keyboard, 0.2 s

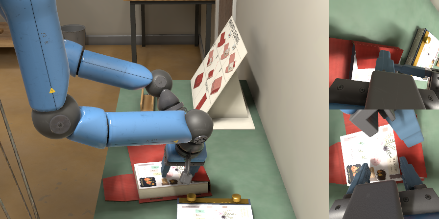R 30 733 1200, -18 84 51, 98 10 17, 63. L 79 725 1257, 45 82 -36, 15 -47 -87, 0. Base. Camera 792, 0 42 91, 100 1 0

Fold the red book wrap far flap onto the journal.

R> a4 r10 s2 l2 L> f13
